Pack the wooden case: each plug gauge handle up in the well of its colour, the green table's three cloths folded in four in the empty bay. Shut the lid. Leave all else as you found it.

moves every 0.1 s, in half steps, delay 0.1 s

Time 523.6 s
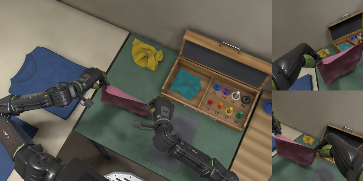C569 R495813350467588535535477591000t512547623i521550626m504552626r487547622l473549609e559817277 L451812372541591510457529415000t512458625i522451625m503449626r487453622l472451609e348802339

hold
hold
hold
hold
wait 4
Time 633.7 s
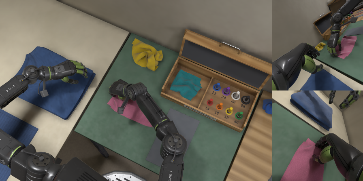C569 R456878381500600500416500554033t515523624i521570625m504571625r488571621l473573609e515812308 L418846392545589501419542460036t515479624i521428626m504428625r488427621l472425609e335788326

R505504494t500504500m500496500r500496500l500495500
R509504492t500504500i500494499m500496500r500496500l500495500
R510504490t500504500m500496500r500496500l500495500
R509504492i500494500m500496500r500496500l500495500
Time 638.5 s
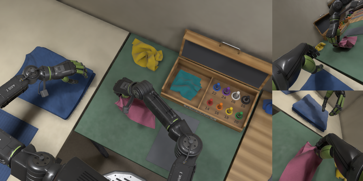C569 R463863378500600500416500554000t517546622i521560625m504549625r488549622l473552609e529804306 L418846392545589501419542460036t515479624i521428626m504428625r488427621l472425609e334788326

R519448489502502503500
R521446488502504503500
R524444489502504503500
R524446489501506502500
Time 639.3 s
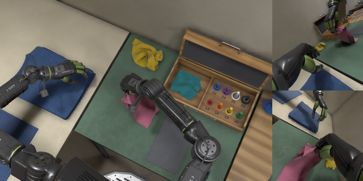C569 R472841374496600504420495560000t517546622i521560625m504549625r488549622l473552609e543793301 L418846392545589501419542460036t515479624i521428626m504428625r488427621l472425609e334788326

R530452484502512503500
R530452484502514503500
R530452484503514505500
R530452484503516505500
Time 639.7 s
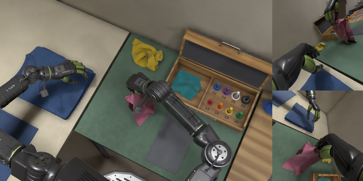C569 R478831371494600506426491567000t517546622i521560625m504549625r488549622l473552609e550786296 L418846392545589501419542460036t515479624i521428626m504428625r488427621l472425609e334788326

R533456485505520504500
R533462485505524504500
R535466483505526504500
R539470483505526504500e527478469
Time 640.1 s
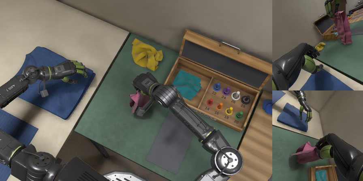C569 R485822369492599511438487577000t517546622i521560625m504549625r488549622l473552609e557782290 L418846392545589501419542460036t515479624i521428626m504428625r488427621l472425609e334788326

R542476483505526504500e526478468
R539482486507526503500
R533486487507526503500
R531486489507526503500
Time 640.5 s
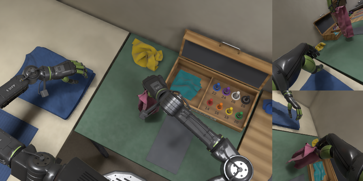C569 R494817366492598517455482587000t517546622i521560625m504549625r488549622l473552609e563778282 L418847392545589501418542460036t515479624i521428626m504428625r488427621l472425609e335788326

R531486489507526503500
R531486489505528504500
R530486487505526504500
R528488488506524501500
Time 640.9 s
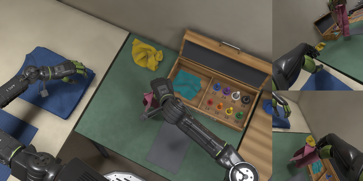C569 R500814365494597523474476594000t517546622i521560625m504549625r488549622l473552609e566777278 L418846392545589501419542460036t515479624i521428626m504428625r488427621l472425609e334788326

R524490489506520501500
R519492492504516502500
R513494494501510502500
R507496495500506500500
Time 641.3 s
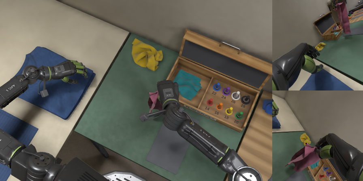C569 R506812363496596527489473596000t517546622i521560625m504549625r488549622l473552609e568778275 L418846392545589501419542460036t515479624i521428626m504428625r488427621l472425609e335788326

hold
hold
hold
hold
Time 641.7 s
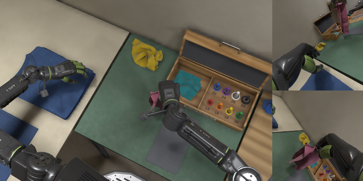C569 R506812363497596527491473596000t517546622i521560625m504549625r488549622l473552609e568778275 L418846392545589501419542460036t515479624i521428626m504428625r488427621l472425609e335788326

hold
hold
hold
hold
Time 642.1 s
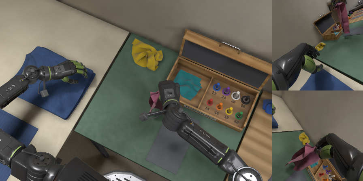C569 R506812363497596527491473596000t517546622i521560625m504549625r488549622l473552609e568777275 L418846392545589501419542460036t515479624i521428626m504428625r488427621l472425609e335788326

hold
hold
hold
hold
R506498498503502501500
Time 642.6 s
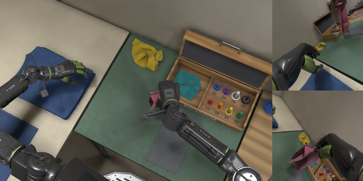C569 R506812363497596527491473596000t517546622i521560625m504549625r488549622l473552609e568777275 L418846392545589501419542460036t515479624i521428626m504428625r488427621l472425609e335788326

R513496501503506501500
R522496504503508501500
R530496509504512499500
R537496511507516500500
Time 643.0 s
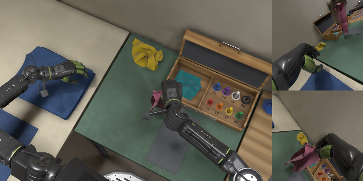C569 R510812364498596529496471596000t517546622i521560625m504549625r488549622l473552609e568778274 L418846392545589501419542460036t515479624i521428626m504428625r488427621l472425609e335788326

R540496512507516500500
R541496513506516498500e502498496
R541496513506518498500
R538494517506518498500
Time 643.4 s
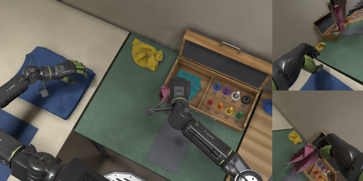C569 R518811368503594534507466594000t517546622i521560625m504549625r488549622l473552609e569779273 L418846392545589501419542460036t515479624i521428626m504428625r488427621l472425609e335788326

R536496521504516499500
R534498525504516499500
R531498527506518498500
R528498530506516498500
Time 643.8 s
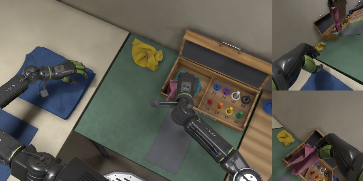C569 R525811372507593536518464591000t517546622i521560625m504549625r488549622l473552609e569780274 L418846392545589501419542460036t515479624i521428626m504428625r488427621l472425609e335788326

R525498534504516499500
R524498535503516501500e482496527
R524498535504514499500
R524500535503512498500
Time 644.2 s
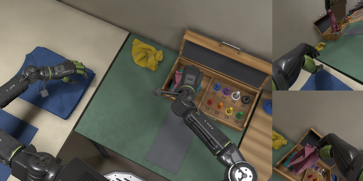C569 R532811381513592537530461587000t517546622i521560625m504549625r488549622l473552609e566780279 L418846392545589501419542460036t515479624i521428626m504428625r488427621l472425609e334789326

R523504533503512498500
R523504533504512499500
R521506534504510499500
R521508534503510498500
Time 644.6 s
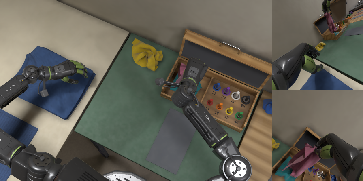C569 R537812390517591538537458583000t517546622i521560625m504549625r488549622l473552609e562781284 L418846392545589501419542460036t515479624i521428626m504428625r488427621l472425609e334789326

R521512534503510498500
R520514532506508498500e478506525
R520512532506508498500
R518508529506508498500
